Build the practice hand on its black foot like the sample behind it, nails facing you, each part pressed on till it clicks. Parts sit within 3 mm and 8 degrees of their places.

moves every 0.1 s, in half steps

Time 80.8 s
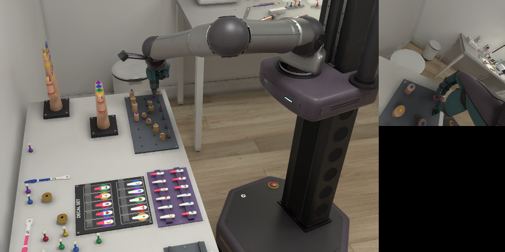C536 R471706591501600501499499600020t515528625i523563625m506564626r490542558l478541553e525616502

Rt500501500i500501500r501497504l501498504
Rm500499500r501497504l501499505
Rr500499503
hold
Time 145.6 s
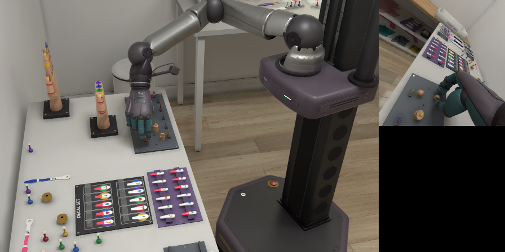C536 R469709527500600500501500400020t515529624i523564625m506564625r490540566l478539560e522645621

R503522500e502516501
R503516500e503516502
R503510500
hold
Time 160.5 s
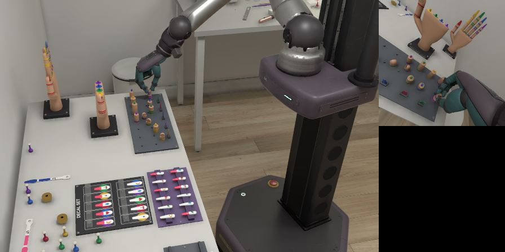C536 R467706590501600500402501482005t515537625i524557626m507558625r490540558l479540553e559613640

R503512500t502517495i498491497m499493497
R506520499t502518494m499492497r500501499l500501499
R506528499t503520492i498490496m499492496r499501499l500501499
R504528501t504523491i498490496m500492496
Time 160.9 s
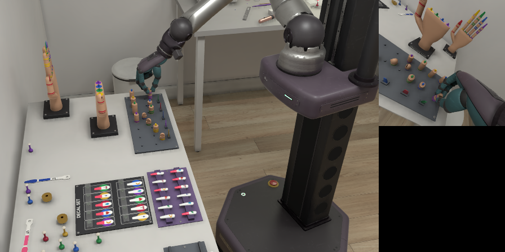C536 R467707590500600500402500482004t514537625i524556625m506556624r490541557l478542552e559613640

R503528500t503525490i497489496m500491496r500501499
Rr500501499l500500499
hold
Rr500501499
R503518500
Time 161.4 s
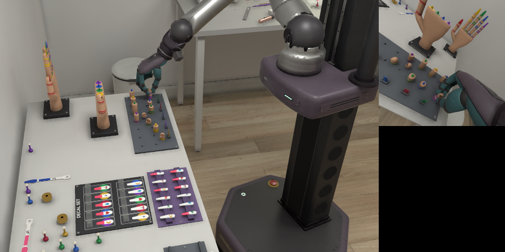C536 R467708590500600500402500482004t513537624i523556625m506557624r490543556l478542551e559615640

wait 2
R501510498
R501506498
R498502499
R498500499
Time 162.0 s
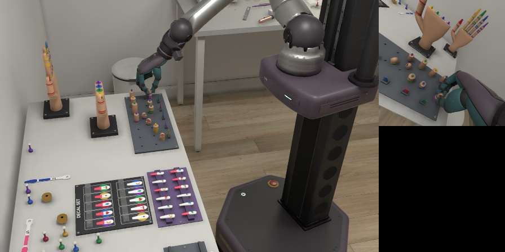C536 R467708590500600500402500482004t513538624i523557626m506557625r490543556l478542551e559614640

R498500499500500500500
hold
Rt504523491i498487495m499489495
R501502498
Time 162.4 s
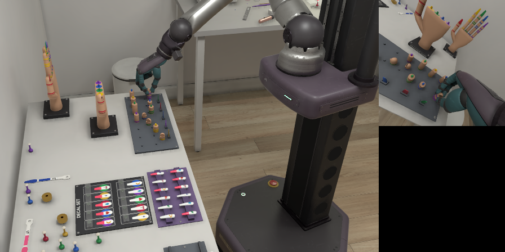C536 R467708590500600500402500482004t514538624i524557626m506557625r490543556l478542551e559614640

hold
hold
Rt502511496i498493497m500495497
Rt500499500i499500500m500501500
Rt500497500i500502500m500503500
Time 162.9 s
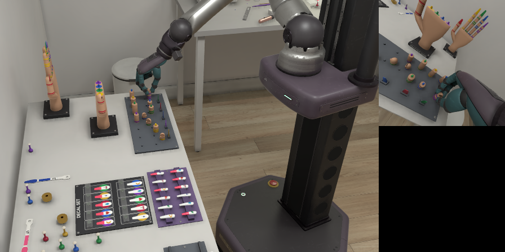C536 R467708590500600500402500482004t514538624i525558626m505557625r490543556l478542551e559614640

Rt500496500i500504500m500505500
Rt501494500i500506500m500507501r500499502l500499501
Rt501494500i499505500m501507501r500497503l501497503
Rt501497500i499502499m501501500r500498506l500499504
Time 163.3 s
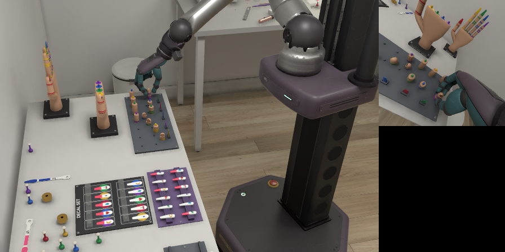C536 R467708590500600500402500482017t514532624i524564626m505564625r490541558l478540552e559614640

Ri499499499m501499500r500499504l501499503
Rr500500503l501500506
Rr500500502
Rr500500502
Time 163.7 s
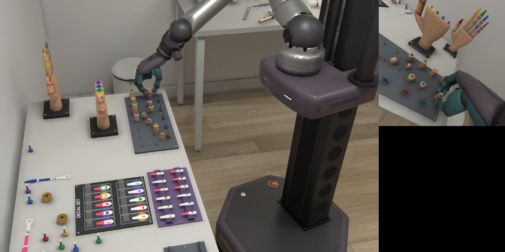C536 R467708590500600500402500482017t514531624i524563625m506563625r490540562l479539558e559614640

Rr500500502
Rr500500502
Rr500500502
hold
R501494498
R501488498
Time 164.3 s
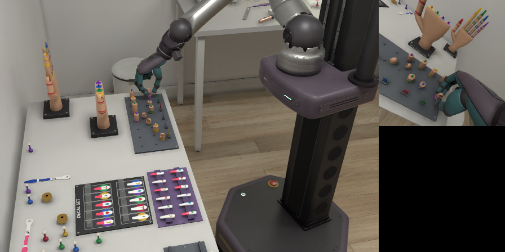C536 R467708590500600500402500482017t514531624i524563625m506563625r490540566l479539559e559614640

R501480498
R501476498500502500500
R502472494500510500500
R504472488500520500500e501492496
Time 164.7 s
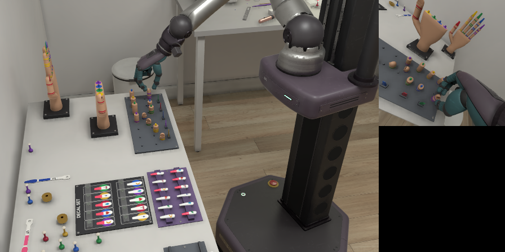C536 R467704589500600500401500485017t514531624i524563625m506563625r490540566l479539559e559611639

R505478476500534500500e486502495
R503486465500548500500e469510492
R502492457500564500500e445516484
R501496451502574501500e423516473
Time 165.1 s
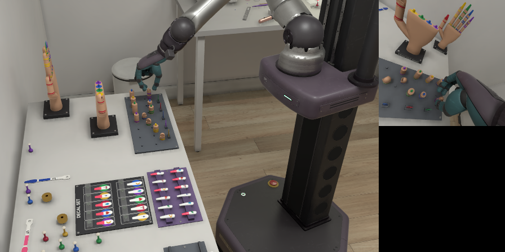C536 R467701584501600500401501516017t514531624i524563625m506563625r490540566l479539559e555612638

R504496448500580503500e408518462
R505498446500582503500
R505498446502582501500
R505500446500582500500
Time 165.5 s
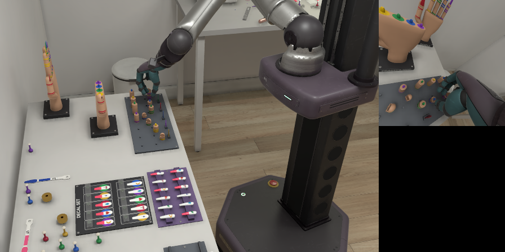C536 R468701575500600500420500560017t514531624i524563625m506563625r490540566l479539559e539615630

R503498445501582498500e397522421
R505500446501582498500e403530419
R506500445501582498500e412528418
R506500445500582500500e423500406
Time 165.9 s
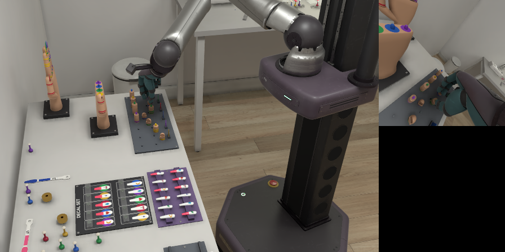C536 R468701565500600500458500591017t514531624i524563625m506563625r490540566l479539559e522619617

R506500448500582500500e434472394
R506498448500582500500e447452389
R505496449500580500500e457450386
R504498451500578500500e468452392
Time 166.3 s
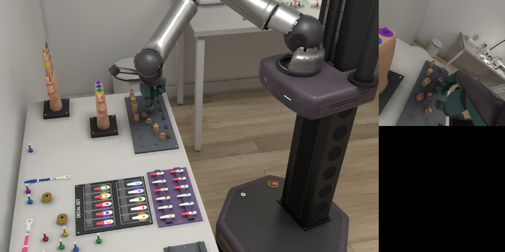C536 R469701556500600500506500600017t514531624i524563625m506563625r490540566l479539559e512613599

R502502457500568500500e476464405
R503506462500556500500e482474420
R503514475500538500500e487488443
R503518485500524500500e490498463
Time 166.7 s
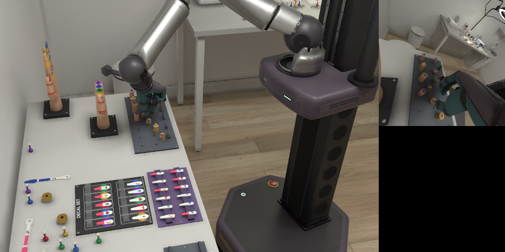C536 R469703550500600501537500593017t514531624i524563625m506563625r490540566l479539559e508607584

R502516494e494502481
hold
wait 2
Rt501497500i500503500m500503500
hold
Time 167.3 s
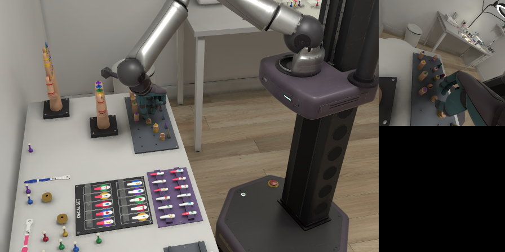C536 R469705550500600501540500592018t515530624i523563625m506563625r490540566l479539559e508607581

Rm500502500
Rt500499500
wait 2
R500504500
R500508500498500499500
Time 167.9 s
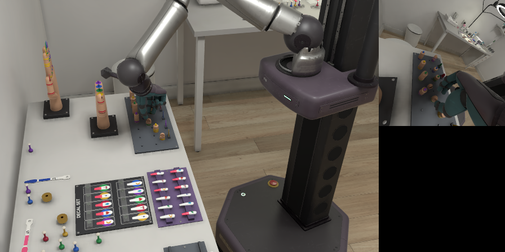C536 R469705550500600500540500592022t515528624i524566625m506566625r490540566l479539559e507607581

R500516500
R502522501
R502524501
R502522501
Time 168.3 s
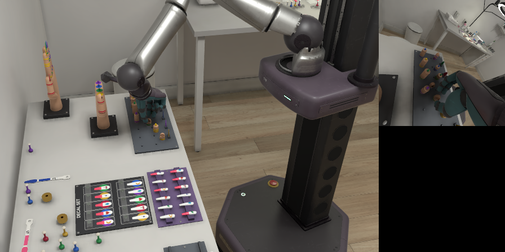C536 R469709550500600500540500592022t515528624i524566625m506566625r490540566l479539559e507609581

R500518500
R503512500
R503506500
hold
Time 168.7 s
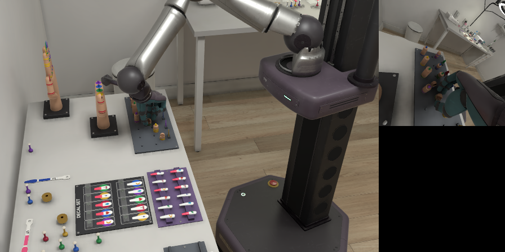C536 R469711550500600500540500592022t515528624i524566625m506566625r490540566l479539559e506611581

hold
Rt500505500i500496500m500495500
hold
Rt500505500i500496500m500495500
Rt500504500i500496500m500495500
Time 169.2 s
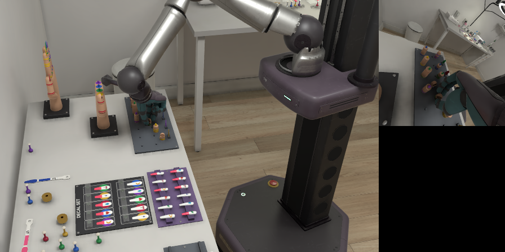C536 R469711550500600500540500592013t515533624i524561625m506560625r490540566l479539559e506611581

Rt500504500i500496500m500495500
Rt500504500i500496500m500494500
Rt500499499i500496500m500500499
Rt500503499i500499500m500498499
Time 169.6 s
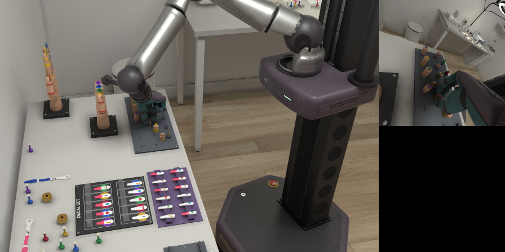C536 R469711550500600500540500592010t515533625i524558626m506558626r490540566l479539559e506611581

Rt500508498i499499499m500496498r500500499l500500499
Rt501513497i499498499m500494498r500500497l500500497
Rt500510497m499495498
Rr500500497
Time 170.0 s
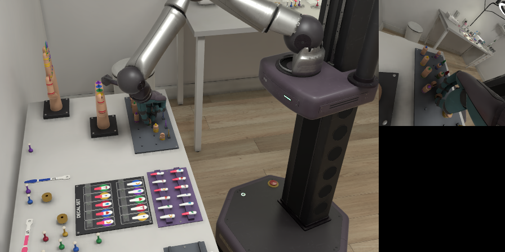C536 R469711550500600500540500592007t516536624i523559625m506557626r490540563l479540557e506611581

Rt500507498i499496499r500500497l501501498
Rl501501498
Rr500500497l500501498
hold
Rt500508498r500501497l500500498
R500498500
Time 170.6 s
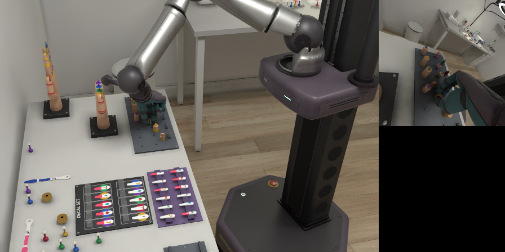C536 R469711550500600500540500592007t515535624i523558625m506557626r490540559l479541554e506611581

R500492500l500501498
R502486501
R502480501r499501499l500501499
R502476504500498500500e507488508
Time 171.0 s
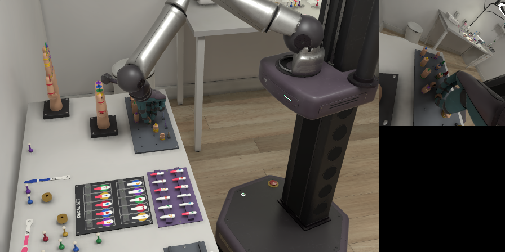C536 R469709550500600500540500592007t515535625i523558625m506557626r490541557l478542552e506610581

R503470510500492500500e511482513
R503468522500482500500e516474522
R505468536500468500500e525464531
R506472549500458500500e532458538
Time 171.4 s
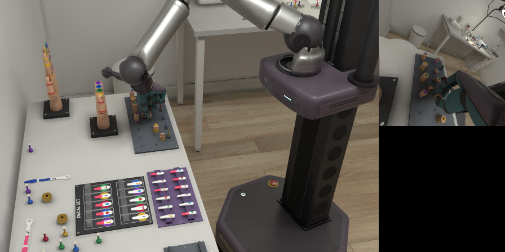C536 R469704553501600500531500595007t515535625i523558625m506557626r490542557l478542552e509605584

R504474558502450501500e540454544
R504478558502448501500e542456544
R506484552500452500500e539462541
R506492542500462500500e532472534
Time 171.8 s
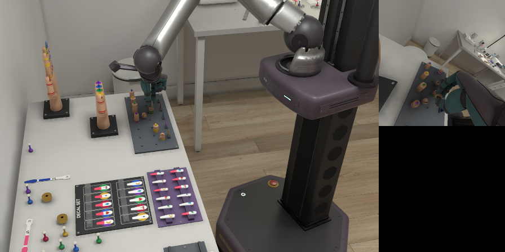C536 R470701563500600500501500600007t515535625i523558625m506557626r490542557l478542552e516598592

R506502529500474500500t499508497r500501499
R503506517500484500500
Rr500501500
hold
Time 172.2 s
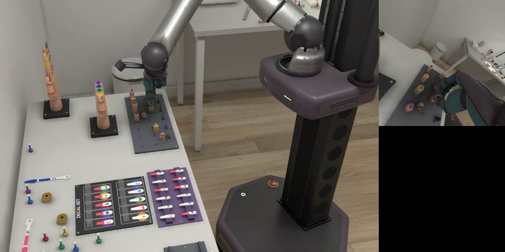C536 R470701567501600500489500599007t515536624i523558625m506557626r490542556l478542552e519596595

Rt501508498i500497499
hold
hold
hold
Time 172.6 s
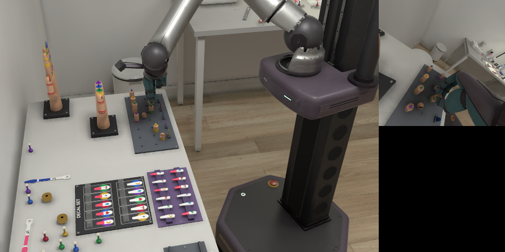C536 R470701567500600500489500599004t515538624i524558625m506556625r490543556l478542552e519596595

hold
hold
R502494501
R502490501
R502482501
